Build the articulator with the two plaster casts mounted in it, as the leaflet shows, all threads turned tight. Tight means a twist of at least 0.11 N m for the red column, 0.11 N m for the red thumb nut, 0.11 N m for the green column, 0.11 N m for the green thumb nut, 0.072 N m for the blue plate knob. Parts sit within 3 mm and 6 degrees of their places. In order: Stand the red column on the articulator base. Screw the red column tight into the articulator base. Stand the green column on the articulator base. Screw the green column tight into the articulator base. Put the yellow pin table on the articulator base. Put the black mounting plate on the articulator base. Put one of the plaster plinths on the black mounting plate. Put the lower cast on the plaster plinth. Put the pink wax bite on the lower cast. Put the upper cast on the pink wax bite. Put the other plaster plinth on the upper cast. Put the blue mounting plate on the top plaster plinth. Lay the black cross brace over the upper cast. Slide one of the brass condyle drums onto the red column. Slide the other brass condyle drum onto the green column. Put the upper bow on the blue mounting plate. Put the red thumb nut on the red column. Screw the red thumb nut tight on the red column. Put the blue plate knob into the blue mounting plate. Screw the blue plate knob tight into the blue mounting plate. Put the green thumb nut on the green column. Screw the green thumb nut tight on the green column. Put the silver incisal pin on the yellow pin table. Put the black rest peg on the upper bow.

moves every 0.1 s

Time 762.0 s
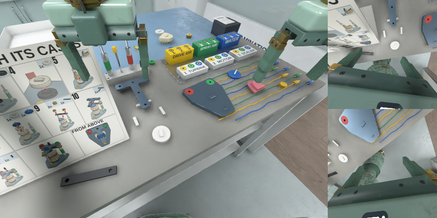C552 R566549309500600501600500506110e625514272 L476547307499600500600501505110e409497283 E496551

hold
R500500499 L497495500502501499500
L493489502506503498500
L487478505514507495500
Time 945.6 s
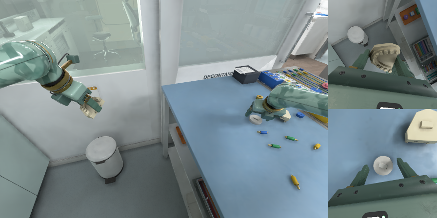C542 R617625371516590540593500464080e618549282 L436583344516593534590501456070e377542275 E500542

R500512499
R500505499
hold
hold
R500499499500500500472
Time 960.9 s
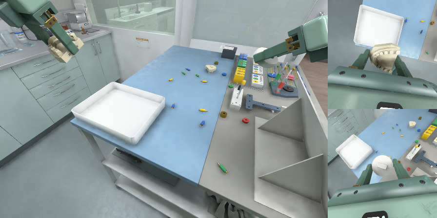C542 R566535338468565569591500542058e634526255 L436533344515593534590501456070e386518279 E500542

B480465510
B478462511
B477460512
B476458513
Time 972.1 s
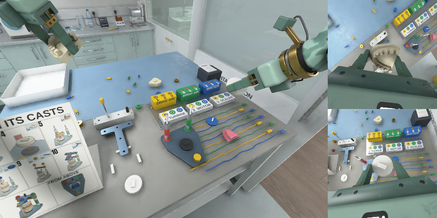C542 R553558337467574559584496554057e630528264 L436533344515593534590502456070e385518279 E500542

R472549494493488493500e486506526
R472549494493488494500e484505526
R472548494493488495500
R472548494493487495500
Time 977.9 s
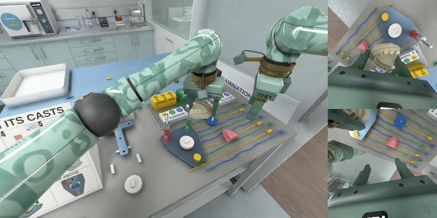C542 R570575330500600500550500587070e618520277 L535587339515599505416510554070e466554302 E500542

L478551479500540512500
L477547482499532510500
L481540487498521507500
L489529493498511504500
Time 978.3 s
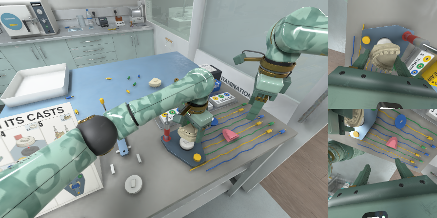C542 R570575330500600500550500587070e619520277 L526608332501600500450500587070e462567299 E500542

L496518498
L500508499
hold
L500499500
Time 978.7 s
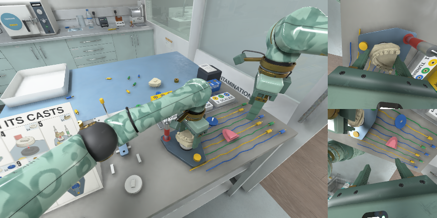C542 R570575330500600500550500587070e618520277 L525613331500600500453500588070e462570298 E500542

hold
hold
L500499499
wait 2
L500503501
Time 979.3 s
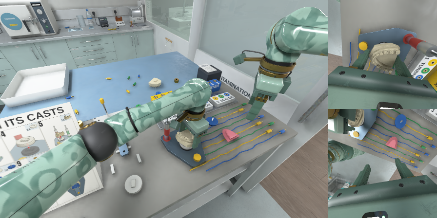C542 R570575330500600500550500587070e619520277 L525613331500600500453500588070e462570298 E500542

L500507502
L500508501
L500507500
L500505499
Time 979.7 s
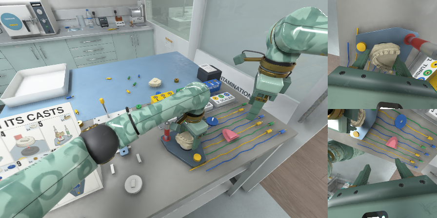C542 R570575330500600500550500587070e619520277 L525617332500600499453500588070e462572297 E500542

L500503499
hold
hold
hold
hold
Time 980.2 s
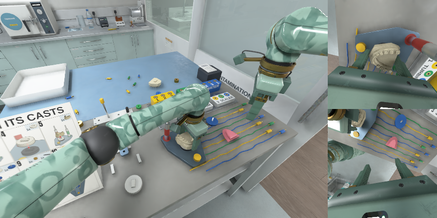C542 R570575330500600500550500587070e619520277 L525617332500600500453500588070e463572297 E500542

L500501500500501500512
hold
hold
hold
hold
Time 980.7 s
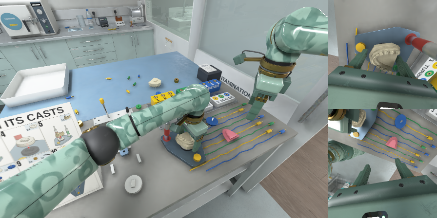C542 R570575330500600500550500587070e619520277 L525618332500600500454500589082e463572297 E500542

hold
hold
R501505502500506500496 L500490499
R501512505500515500500 L500478498
R502519508500527500500 L500464491
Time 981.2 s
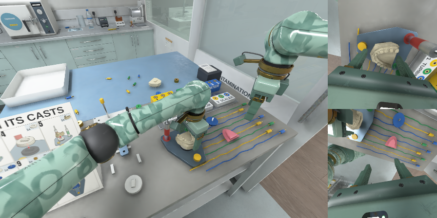C542 R570577332500600500559500581066e618520278 L525613331500600500453500589082e462570298 E500542

R503525510500537500500e495501506 L500453481
R503526511501543500500 L500451466500500499500
R502524510501545500500 L500456455
R502523509500546500500 L500463453500500501500
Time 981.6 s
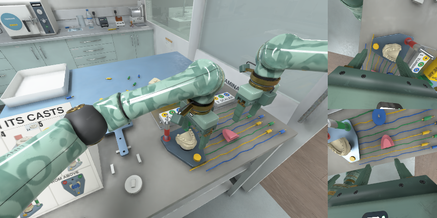C542 R571589336500600500595500531066e616521281 L525594318501600501453500588082e457559303 E500542

R502522510500546499500 L500469459
R503522510501546499500 L500478471
R502522510501546500500e496510507 L499487482
R502524510501547500500 L500493491
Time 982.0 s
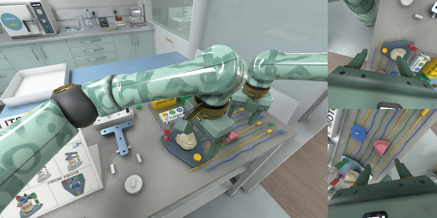C542 R573599341500600500592500461066e613524285 L525584305500600501453499588082e455548305 E500542

R502525510501545500500e495513509
R502525508501540500500e495514508
R502524506500534500500e495510506
R501519504500522500500e497510504
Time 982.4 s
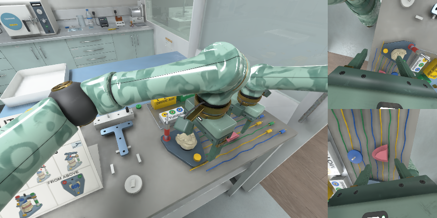C542 R574610345500600500553500415066e610528288 L525583304500600500453500588082e455547305 E500542

R500515501501510500500e500511502
R500508499501503500500
hold
hold
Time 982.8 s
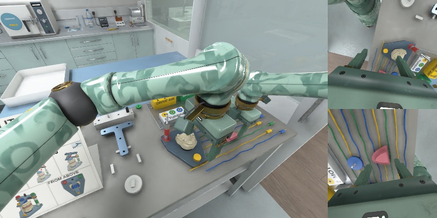C542 R574614345500600500544500410066e610532289 L525583304500600500453500588082e456547305 E500542

hold
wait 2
R501504501
R502510503
R502516502499499500500
